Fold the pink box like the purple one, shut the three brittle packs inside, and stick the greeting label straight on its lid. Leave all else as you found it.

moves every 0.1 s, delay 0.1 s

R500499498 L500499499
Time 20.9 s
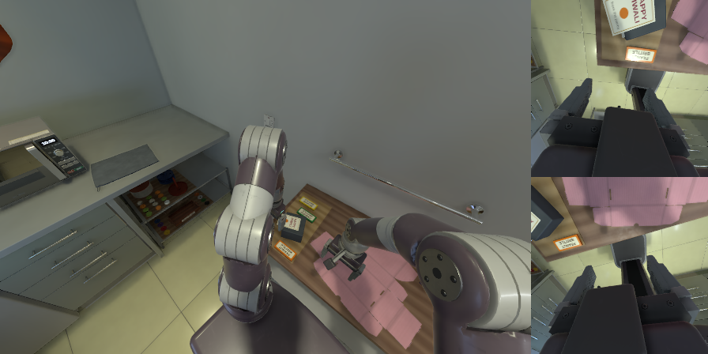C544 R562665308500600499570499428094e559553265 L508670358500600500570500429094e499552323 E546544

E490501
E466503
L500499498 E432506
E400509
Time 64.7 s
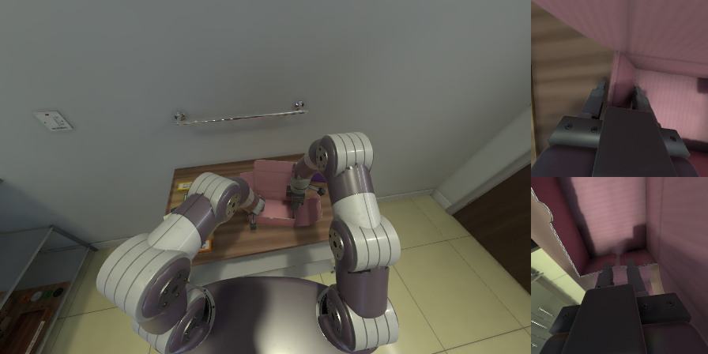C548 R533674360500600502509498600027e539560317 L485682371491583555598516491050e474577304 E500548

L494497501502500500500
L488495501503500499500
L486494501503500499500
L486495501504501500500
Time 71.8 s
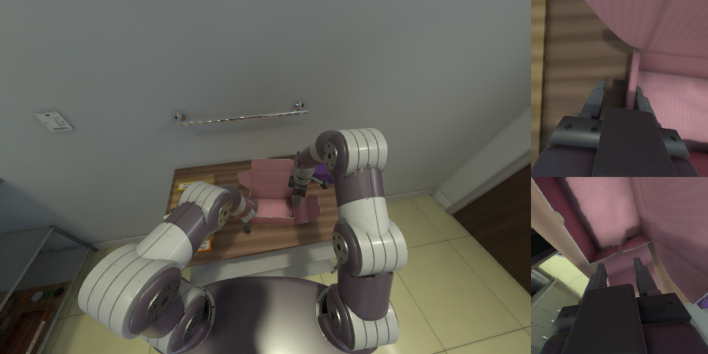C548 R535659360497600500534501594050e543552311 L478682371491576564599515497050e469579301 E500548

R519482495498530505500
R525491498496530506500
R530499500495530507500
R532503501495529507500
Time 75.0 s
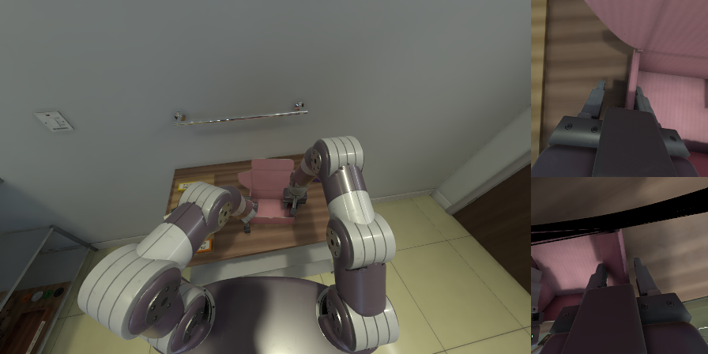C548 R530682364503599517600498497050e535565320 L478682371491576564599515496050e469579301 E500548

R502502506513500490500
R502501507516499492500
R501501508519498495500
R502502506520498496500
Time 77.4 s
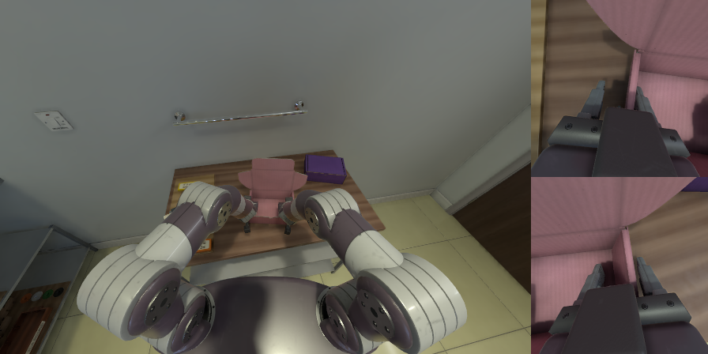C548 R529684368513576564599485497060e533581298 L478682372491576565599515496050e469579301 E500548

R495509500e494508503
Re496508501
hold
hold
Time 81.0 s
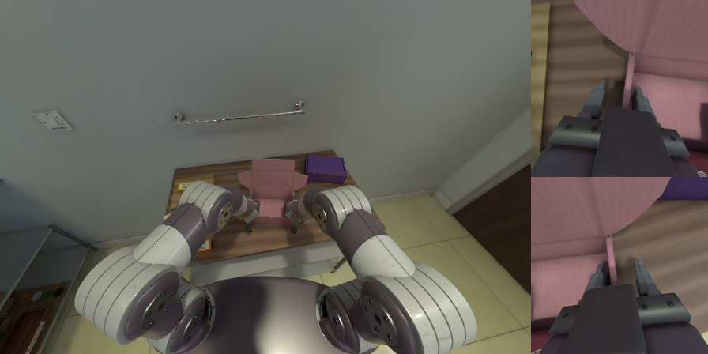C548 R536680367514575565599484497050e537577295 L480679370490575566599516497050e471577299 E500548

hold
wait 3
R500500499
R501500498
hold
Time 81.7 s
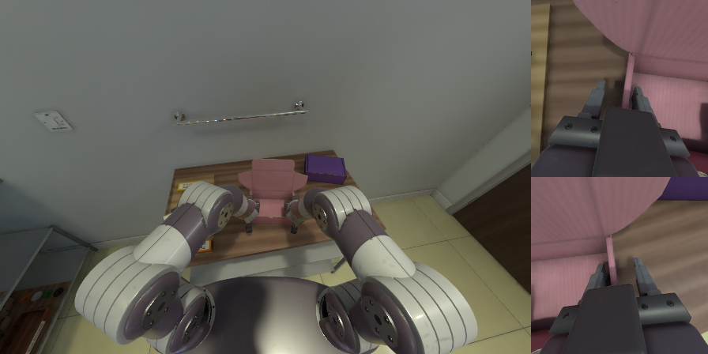C548 R536680366514575565599484497050e537577295 L480679370490575566599516497050e471578299 E500548

hold
hold
R500493499491502500514 L499493499491498500514
R500487499481504500500 L500486499482497501500
R499486498480503501500 L501485499481497500500
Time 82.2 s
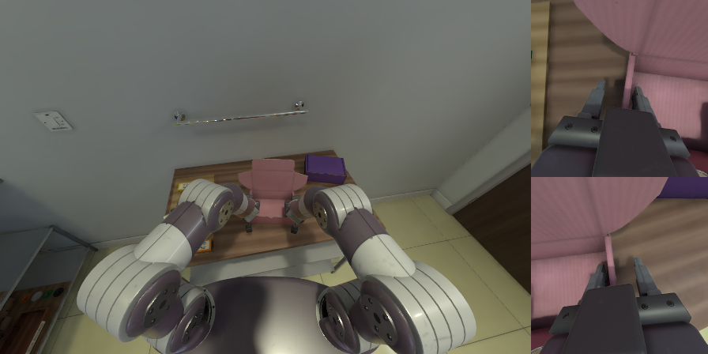C548 R536678367515580558599484496064e536569301 L479677371489580559599516497064e472570304 E500548

R500488498484502502500 L501487499484498500500
R501488496486502502500 L500487497486498500500
R500488495486502502500 L499487496486498499500
R501487494486502502500 L499486495487498498500
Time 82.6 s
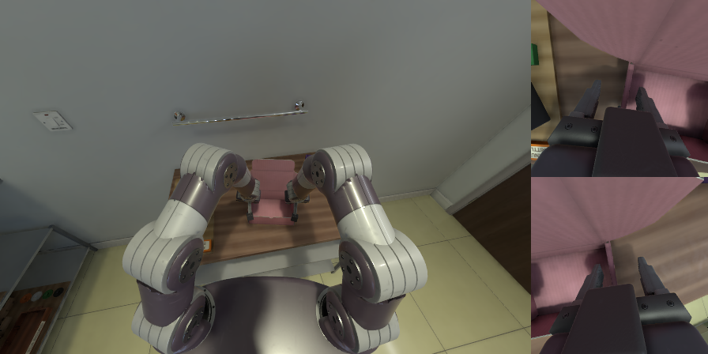C548 R536672365515592536599486497064e535557312 L479672369487592537599515497064e473560313 E500548

R501486492486502503500 L498485494487498497500
R500484491486502504500 L498483492486498497500
R497483488487501505500 L496482487486498496500
R494483483488499506500 L486482479488498495500
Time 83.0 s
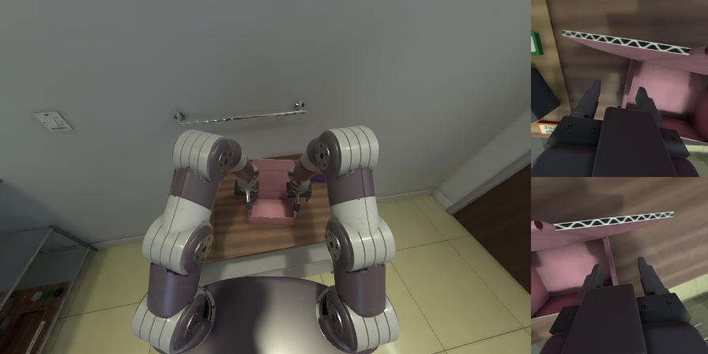C548 R536666363511598517599489496064e538553311 L479665367490598518599511497064e470555312 E500548

R492482478490498507500 L477481472490498494500
R492481476491498507500 L473481468491497494500
R493484480492499505500 L477484472492497495500
R496491489495500503500 L488491485495499498500
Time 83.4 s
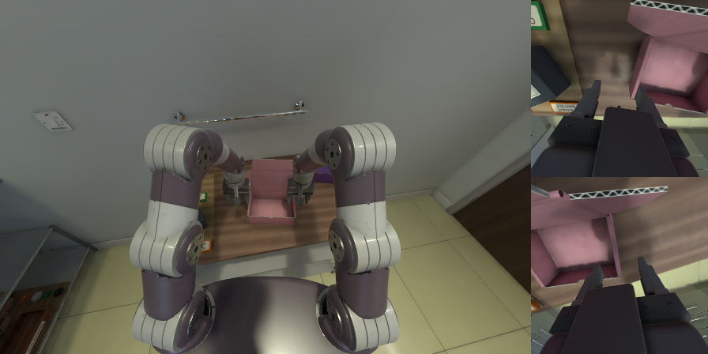C548 R533658354501600503600499499064e540548306 L469657355499600503600501500064e461548306 E500548

L496498495
hold
hold
hold
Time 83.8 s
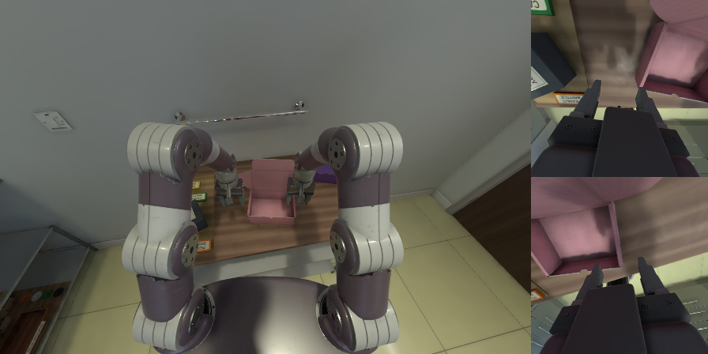C548 R532657353500600500600500499064e540548306 L467656353500600500600500500064e460548305 E500548

hold
L500499499
B499501498
B497504492
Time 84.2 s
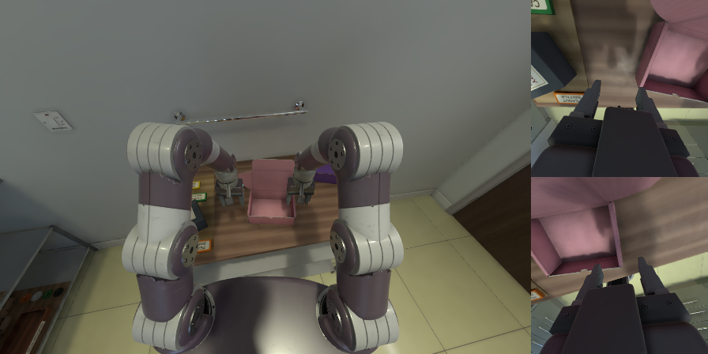C548 R532657353500600500600500499064e540548306 L467656353500600500600500500064e460548306 E500548

B493508481
B489513469
B485518458
B482523449
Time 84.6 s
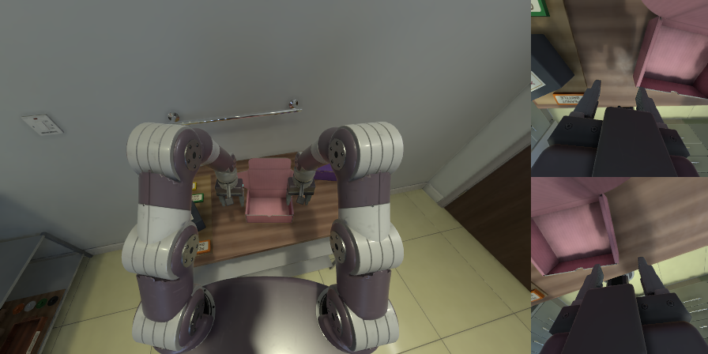C548 R532657352500600500600500499064e540548303 L467656353499600500600501500064e460548305 E500548

B480526441
B478529434
B476532429
B475533425
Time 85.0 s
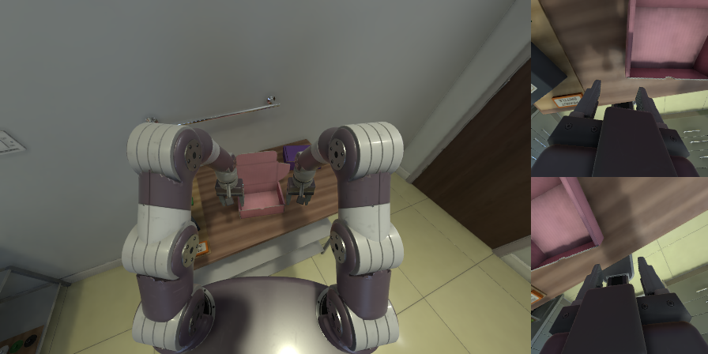C548 R532657353500600500600500499064e540548306 L467656353499600500600501500064e460548305 E500548

B474534423
B474534423
B475534424
B476532427
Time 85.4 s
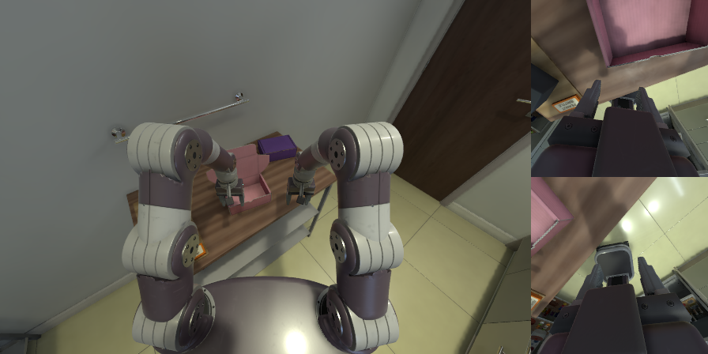C548 R532657353500600500600500499064e540548304 L467656353499600500600501500064e460548306 E500548

B477530433
B479527440
B482523447
B485518456
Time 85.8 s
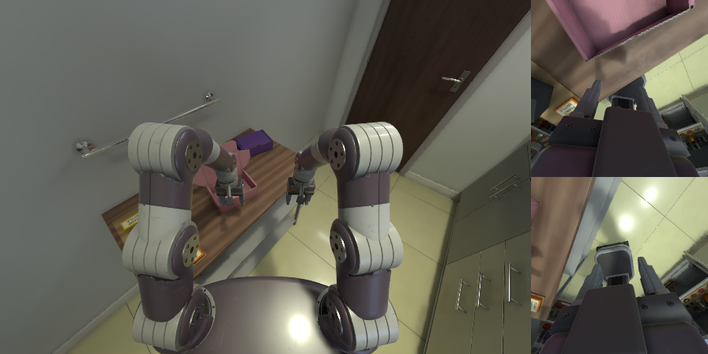C548 R532657353500600500600500499064e540548305 L467656353499600500600501500064e461548306 E500548

B488514467
B492510478
B497505489
hold
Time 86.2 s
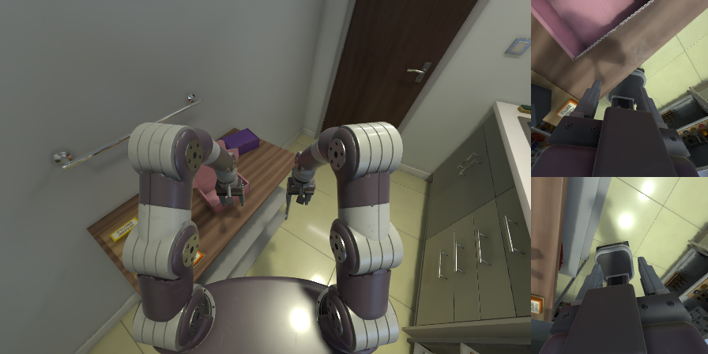C548 R533657353500600500600500499064e540548307 L468656354500600500600500500064e461548307 E500548

hold
hold
hold
hold
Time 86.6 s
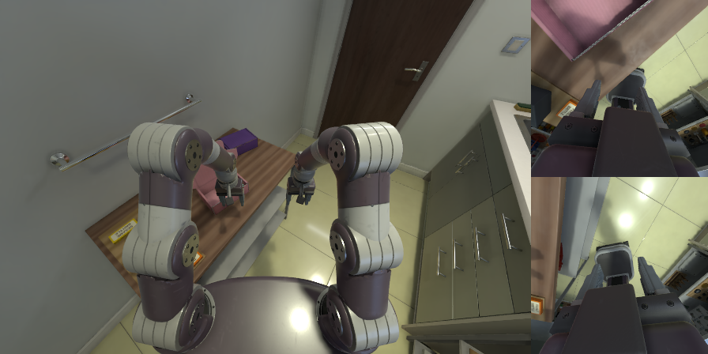C548 R532657353500600500600500499064e540548306 L467656353499600500600501500064e460548305 E500548

hold
hold
L485501480500507500500
L469503459500513500500
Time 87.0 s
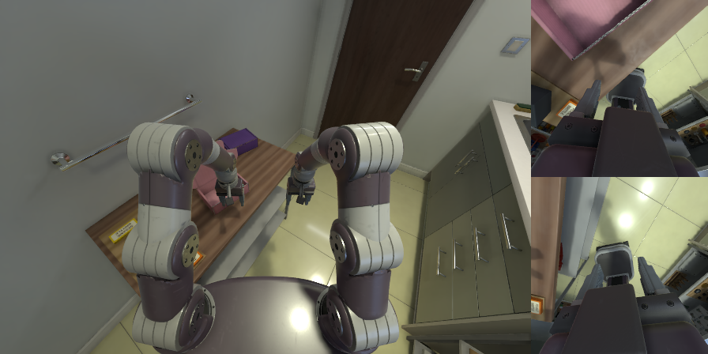C548 R532657353500600500600500499064e540548305 L465657349499600500600501496064e459547304 E500548

L463503452500515500500
L464503452500516500500
L465504452500516500500
L464504453499516501500
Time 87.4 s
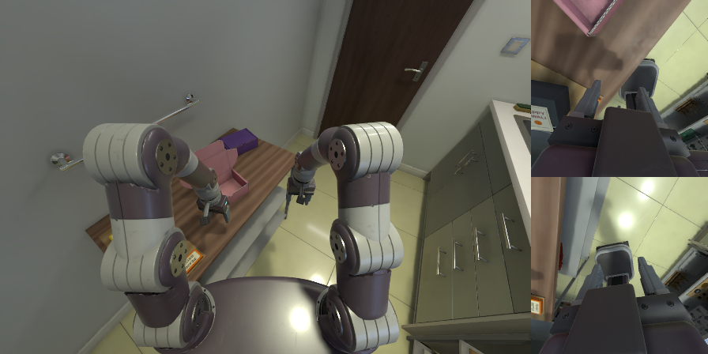C548 R532657353500600500600500499064e540548306 L449658330501600501596500472064e451541294 E500548

Re499500500 L464504453499516501500e484497472
Re499500500 L464504452499516501500e486501467
L464504451499516501500
L467503455499514501500
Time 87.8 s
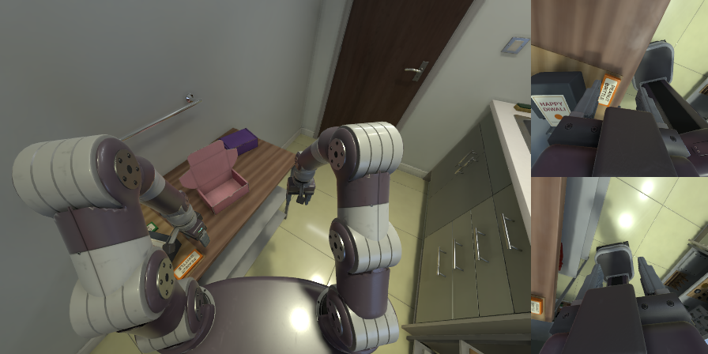C548 R532657353500600500600500499064e540548306 L435660312501600501588500453064e444540281 E500548

L480502472499509501500
L493500490
hold
hold
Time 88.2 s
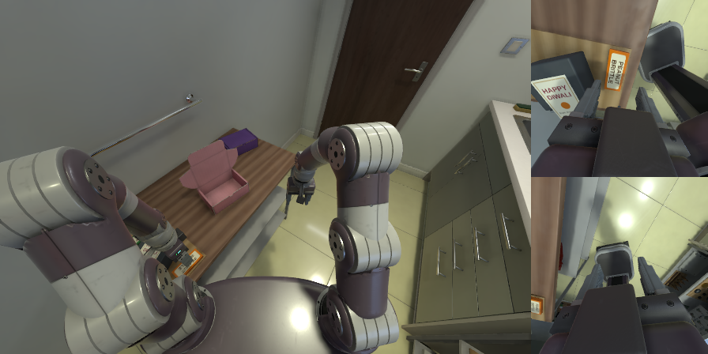C548 R532657353500600500600500499064e540548306 L428661302500600500582500443064e442540278 E500548

hold
Re499500500 L495511500500501500500e493509509
L491524501500503500500e483518520
Re500500499 L493530501e481521525
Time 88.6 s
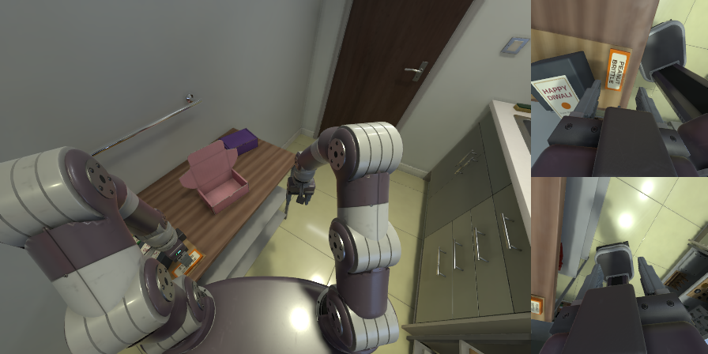C548 R532657353500600500600500499064e540548306 L426666303500600499581499442064e438543283 E500548

L497530500
L500529499
L501528498
L501524498
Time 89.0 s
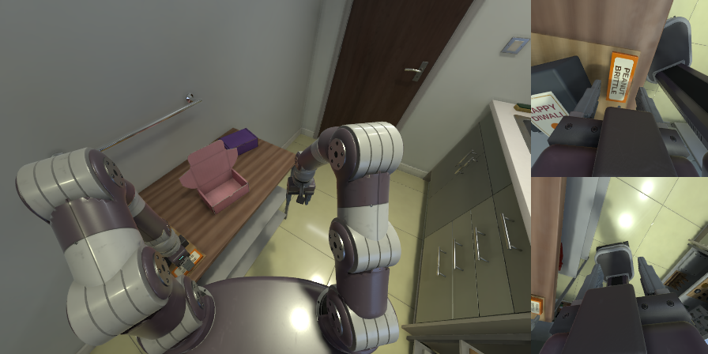C548 R532657353500600500600500499064e540548306 L425678303500600499581499441064e431554294 E500548

Re500499500 L500519499e497518505
L500510499
hold
hold
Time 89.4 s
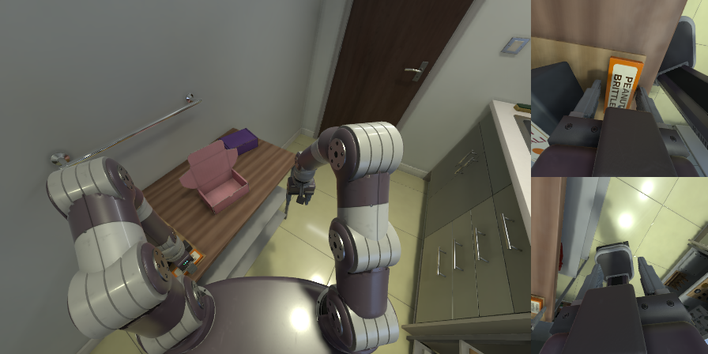C548 R532657353500600500600500499064e540548306 L425685303500600500581500441064e430559295 E500548

hold
hold
hold
L501499499
hold
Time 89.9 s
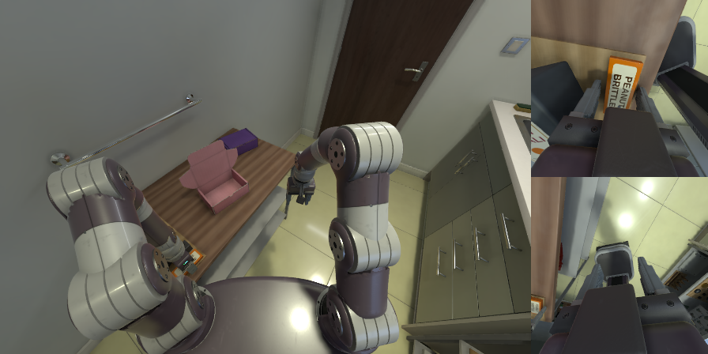C548 R532657353500600500600500499064e540548306 L425685303500600500581500441064e430559295 E500548

L501499500
hold
L501499499
hold
L501499499500501500481
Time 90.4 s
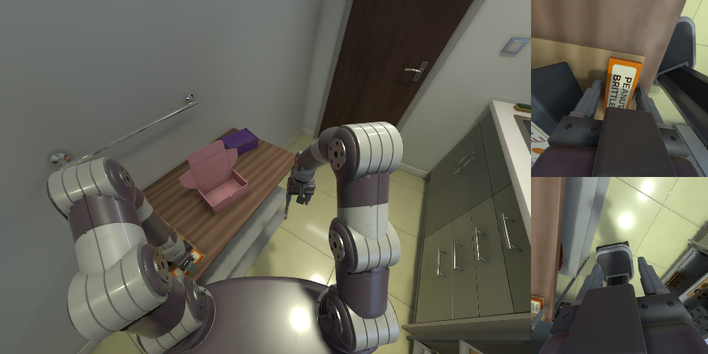C548 R532657353500600500600500499064e540548306 L425685303500600500581500441064e430559295 E500548

hold
hold
L500499499500500500497
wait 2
L500484499
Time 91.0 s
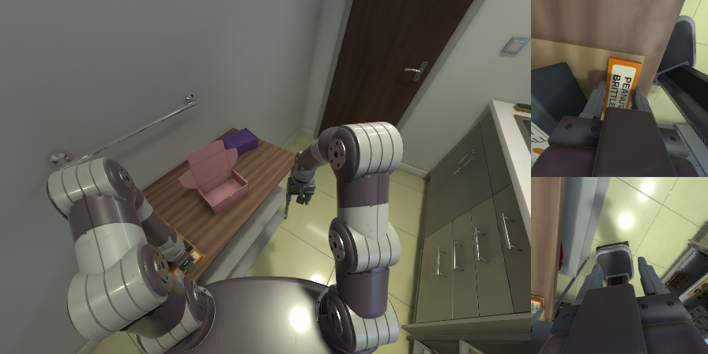C548 R532657353500600500600500499064e540548306 L426684303500600499580499440047e430559295 E500548

Re500500500 L500458500e517465473
Re499500500 L502443505e526456464
L505442513500501500500e529464463
Re500500502 L509457528500503500500e522480483
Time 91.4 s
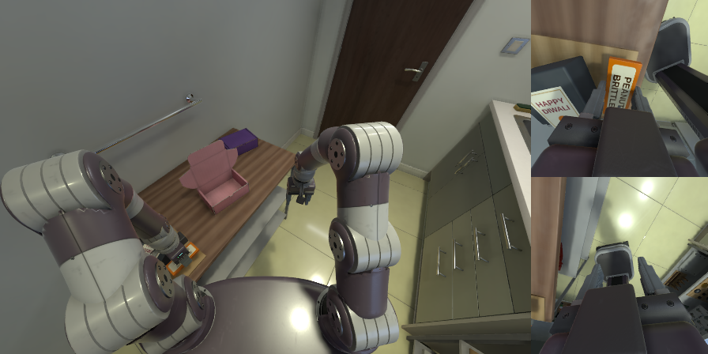C548 R532657353500600500600500499064e540548307 L426664306500600500580500440047e440543281 E500548

L514480547500505500500
L516496560500506499500
L517501564500506499500
L519501563501506499500
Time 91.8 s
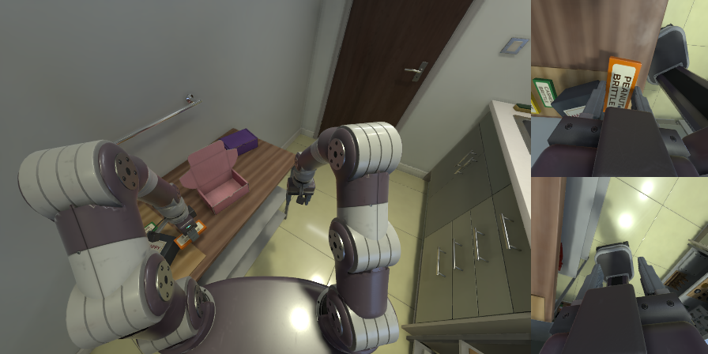C548 R532657353500600500600500499064e540548306 L433660329500600499575499434047e444545291 E500548

L519500562501506500500
L519500562501506500500
L519501563501506499500
L518501563502504499500
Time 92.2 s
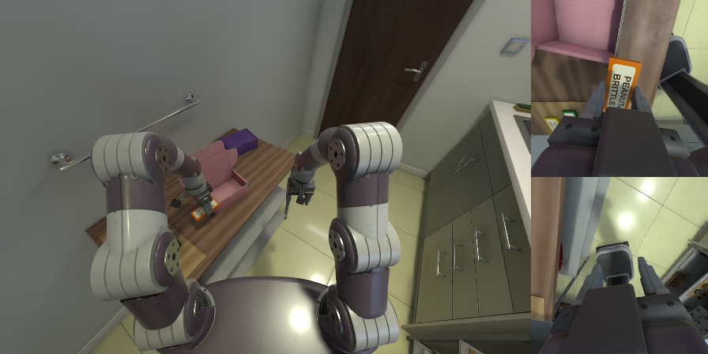C548 R532657353500600500600500499064e540548306 L441660356500600498569499427047e447554308 E500548

L518501563
L518507559
L516519553501500500500
L512536538
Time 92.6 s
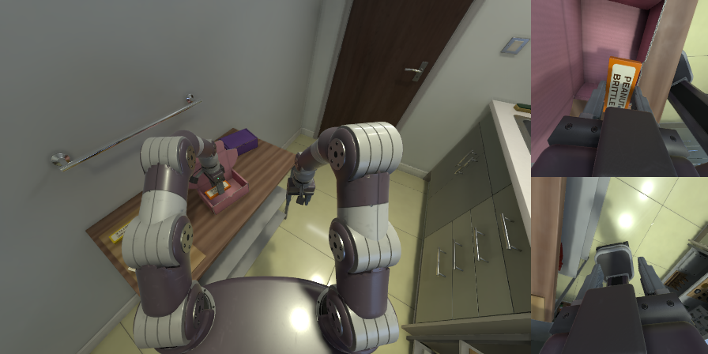C548 R532657353500600500600500499064e540548306 L448665382500600498568499426047e450569324 E500548

L506552518
L502551504
L500536500
L500520499
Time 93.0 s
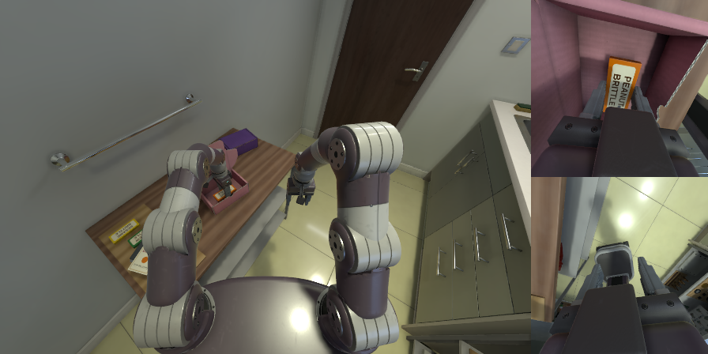C548 R532657353500600500600500499064e540548305 L450685386500600499568499426047e451585332 E500548

hold
hold
hold
L500502499500500500517
hold
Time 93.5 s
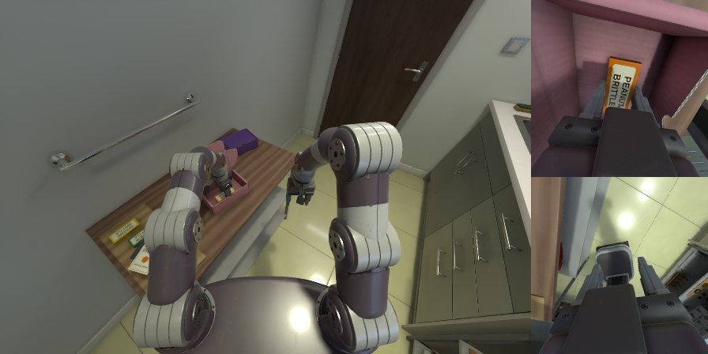C548 R532657353500600500600500499064e540548306 L449686387500600500568500426047e451586332 E500548

hold
hold
hold
L501499499
L501495499
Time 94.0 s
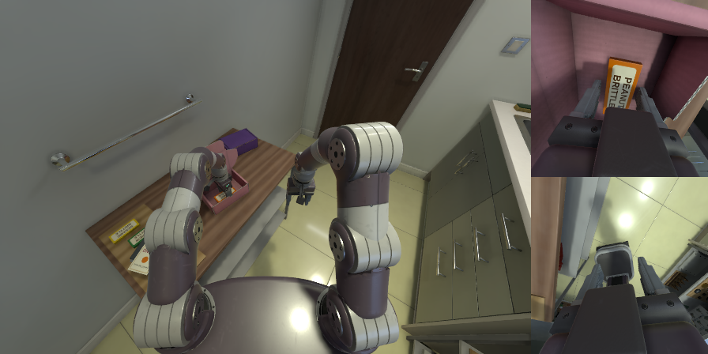C548 R532657353500600500600500499064e540548306 L449687386500600500568500426064e451586332 E500548

L500473499
L499450498
L493443492
L485448484
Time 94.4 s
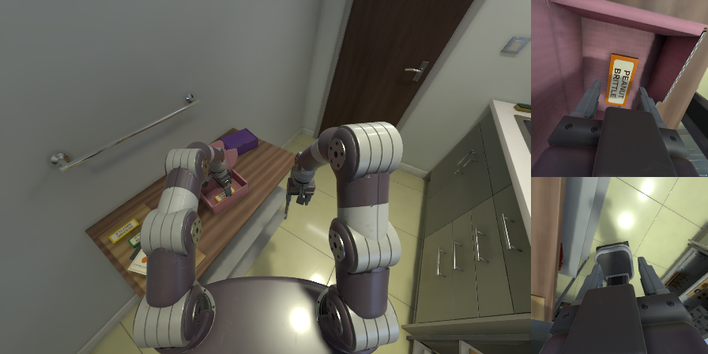C548 R532657353500600500600500499064e540548306 L448670385500600500568500426064e450574327 E500548

L472467473
L461486462
L456496457499499500500
L454498457499498500500
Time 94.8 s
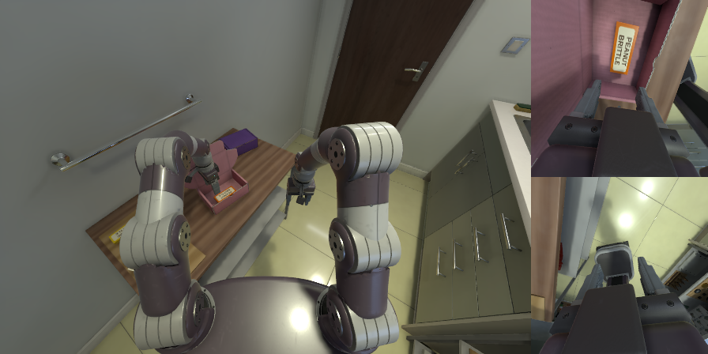C548 R532657353500600500600500499064e540548306 L436661373500600500568500426064e443561316 E500548

L453499458500496500500
L453499459500495501500
L451499461499495501500
L449499464499495501500
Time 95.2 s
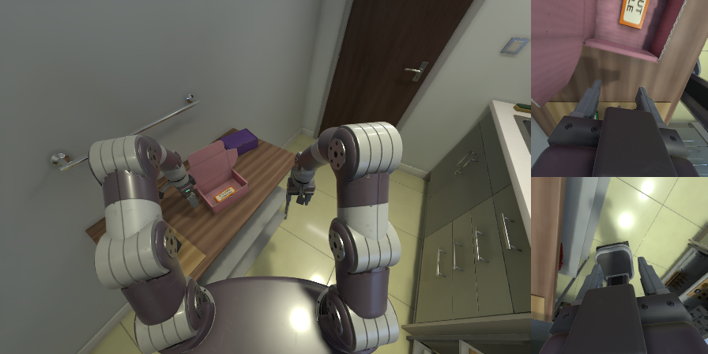C548 R532657353500600500600500499064e540548306 L412661354501600501573500431064e432556307 E500548

L448500466499494501500
L447500468499494501500
L446499470499494501500
L445499471500495501500
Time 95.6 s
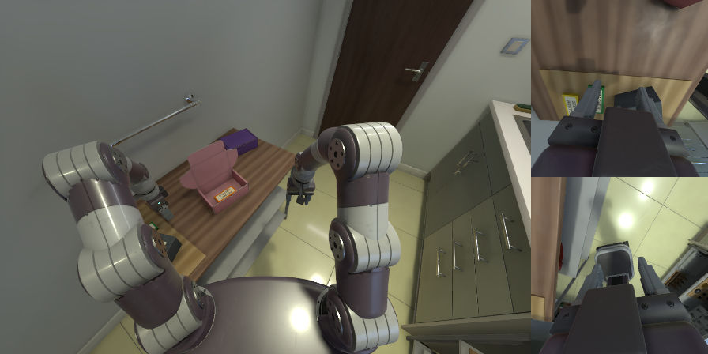C548 R532657353500600500600500499064e540548306 L392661342501600500578500437064e421557300 E500548

L444499472500495501500
L448500473499495501500
L468499483500496501500
L489499493
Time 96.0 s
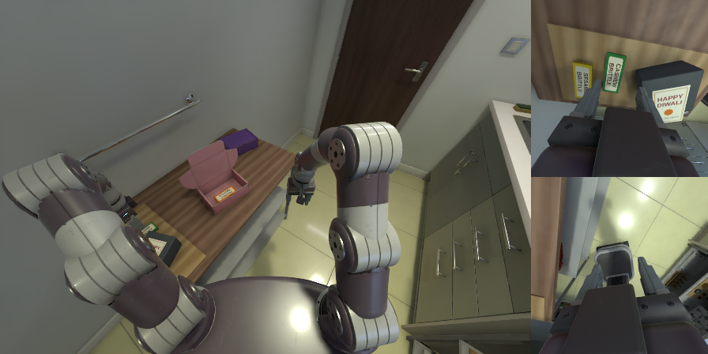C548 R533657353500600500600500499064e541548306 L370661331501600500582499443064e410560296 E500548

hold
hold
hold
hold
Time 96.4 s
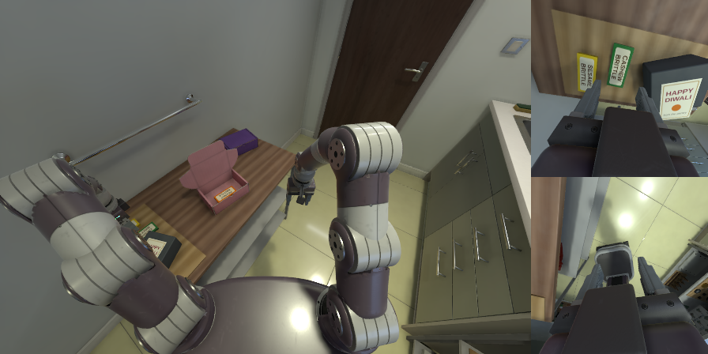C548 R533657353500600500600500499064e540548306 L369661331500600500583500444064e410560295 E500548

L502511504500503500500
L504523508500505500500
L504529505500504500500
L502530501
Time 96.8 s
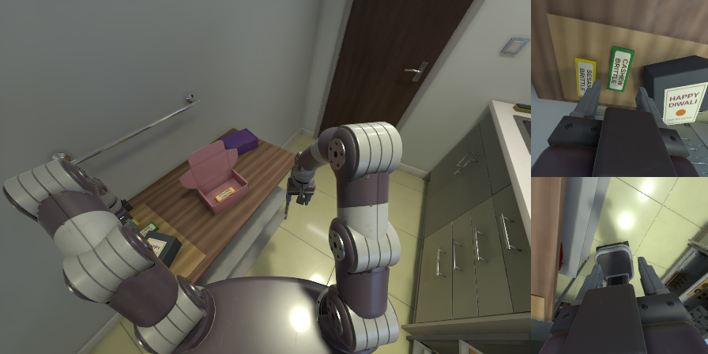C548 R533657353500600500600500499064e540548306 L370670333500600500580499440064e408565299 E500548

L501530499
L501528499
L501524499
L501518499
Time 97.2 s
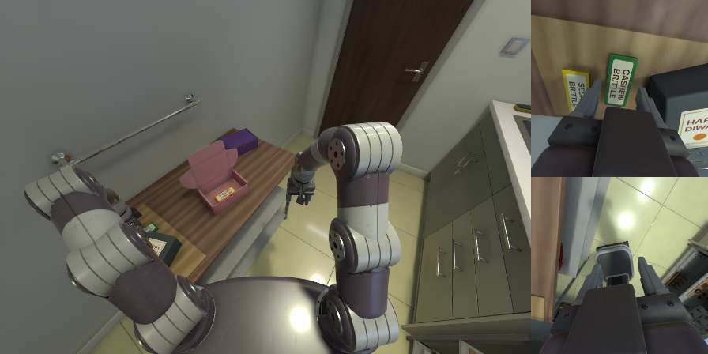C548 R533657353500600500600500499064e541548306 L370682333501600500580499439064e404573302 E500548

L501509499
hold
L501499499
hold
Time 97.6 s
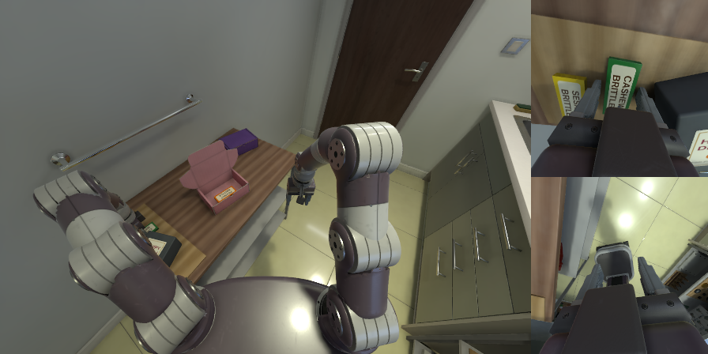C548 R533657353500600500600500499064e541548306 L370686333500600500580500439064e403575303 E500548

L501499499500500500481
hold
hold
hold
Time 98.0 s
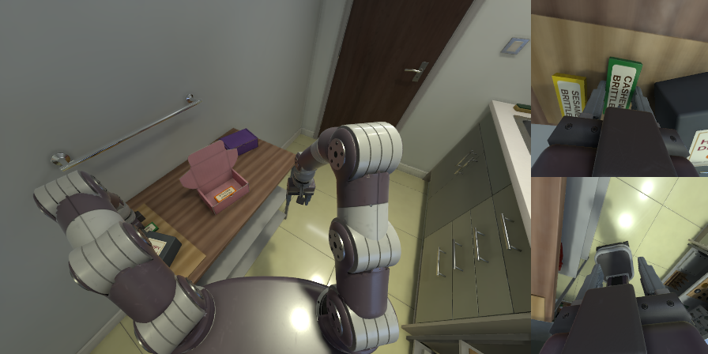C548 R533657353500600500600500499064e540548306 L370686333500600500580500439047e403575303 E500548

hold
L501498499500500500497
L501494499
L500472500
L501449500
L508441502500501500500
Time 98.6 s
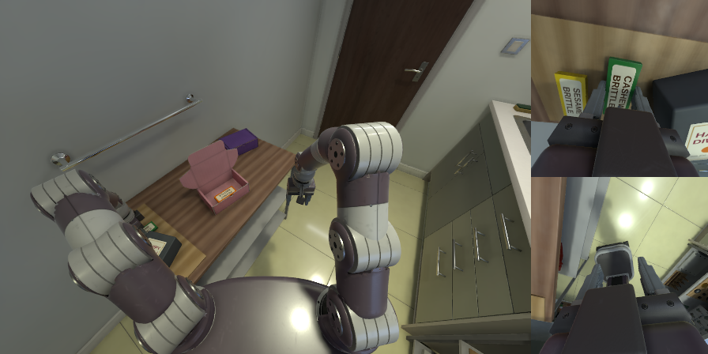C548 R533657353500600500600500499064e541548306 L370678333500600500580500439047e407568300 E500548

L517446506500502500500
L534467514500503500500
L549487521499504500500
L556498524499505500500
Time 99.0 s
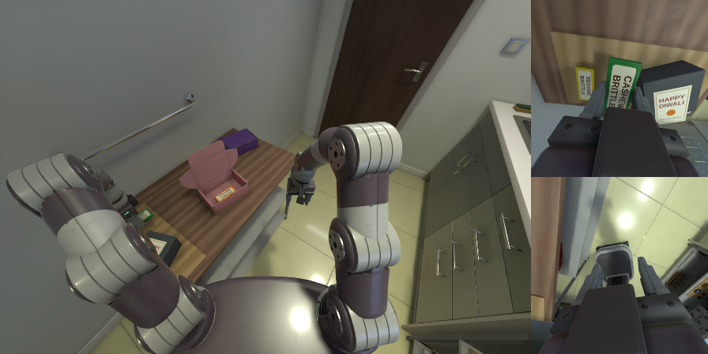C548 R533657353500600500600500499064e540548307 L380660338499600500577501437047e418557300 E500548

L557501525500505499500
L556501526500505499500
L555500529501505499500
L554500532501505499500
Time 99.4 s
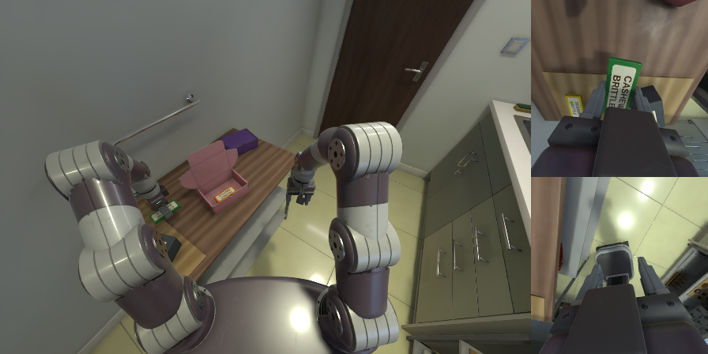C548 R532657353500600500600500499064e540548306 L404661349499600499573500431047e430556305 E500548

L552500534500504499500
L550500537500504499500
L548500539501503499500
L547499541
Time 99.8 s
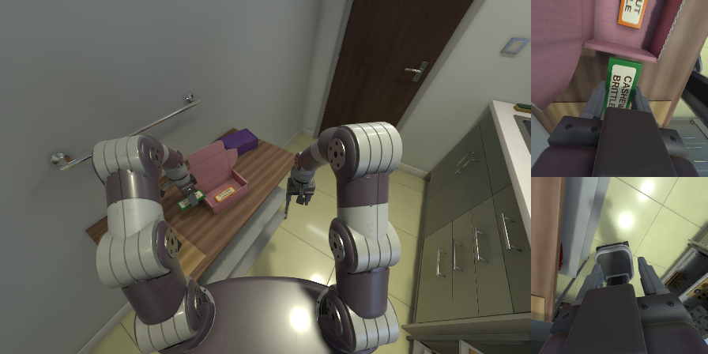C548 R532657353500600500600500499064e540548306 L426661365500600499568500427047e441560314 E500548

L546500542
L544508540
L539518536
L525535523
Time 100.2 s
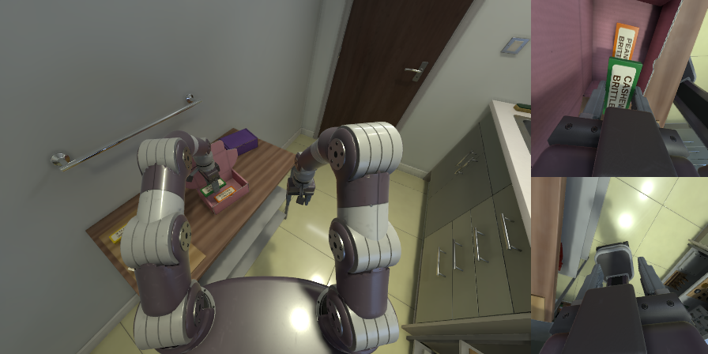C548 R532657353500600500600500499064e540548306 L445664382500600499568500427047e450572325 E500548

L511547509
L503541501
L500526499501500500500
L500512499
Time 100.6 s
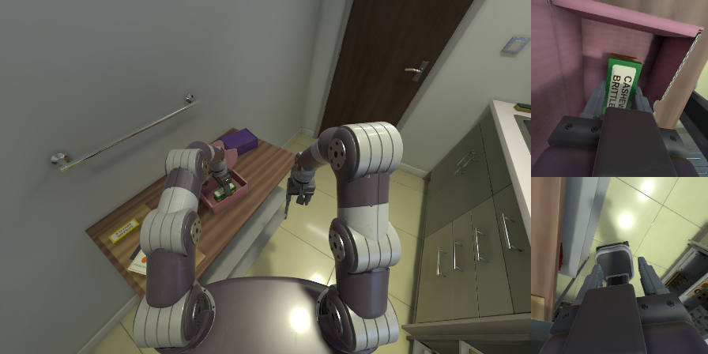C548 R532657353500600500600500499064e540548305 L450681386500600499568499427047e451583331 E500548

hold
hold
hold
L500499499500500500517
